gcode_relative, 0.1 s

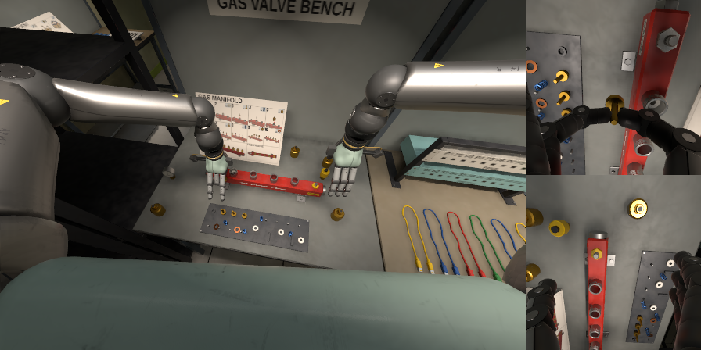R 470 -224 237, 0 0 -100, -100 -2 0, 126, tips 0 -75 145, 23 74 147, 0 74 147, -23 74 147. L 500 177 133, 0 -1 -100, 99 -13 0, 4, tips 0 13 129, 23 -94 137, 0 -9 130, -23 -90 139. Base. Head 2 57. Camera 126 2 745, 54 2 -84, 4 -100 0

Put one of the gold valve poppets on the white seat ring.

T1 G91 G1 X0.1 Y-0.3 Z-0.1
T2 G91 G1 X16.7 Y-9.8 Z2.5 A0.0 B-0.2 C0.0 S0.0
